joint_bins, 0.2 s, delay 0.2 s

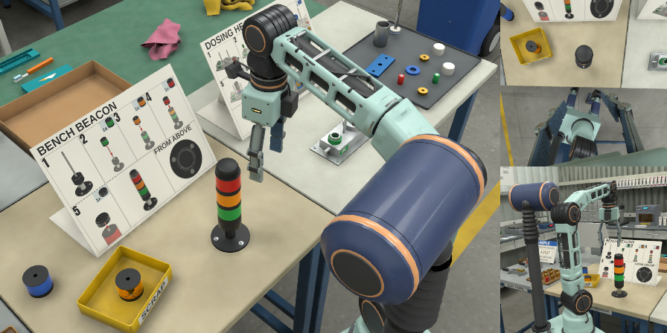R joints 5 -8 19 86 2 101 161, 343 95 340, 0 0 -100, 55 -84 0, 80. Torso joints 235. Base. Camera -315 522 1100, 61 -36 -71, -51 -86 0

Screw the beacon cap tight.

done
